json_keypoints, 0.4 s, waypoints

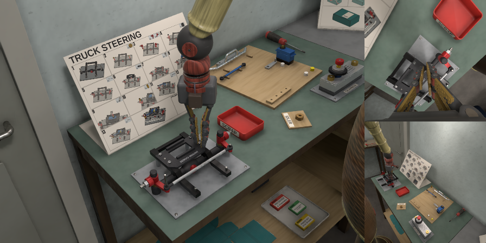R 457 335 959, 0 0 -100, -69 -73 0, 8. Base. Camera -200 773 1621, 68 -40 -61, -55 -83 -7
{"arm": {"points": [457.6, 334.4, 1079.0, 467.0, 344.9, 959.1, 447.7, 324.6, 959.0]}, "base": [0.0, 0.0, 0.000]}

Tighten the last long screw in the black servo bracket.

{"arm": {"points": [451.7, 334.1, 1079.0, 465.6, 332.5, 959.1, 438.0, 334.8, 959.0]}, "base": [0.6, -0.1, 0.000]}
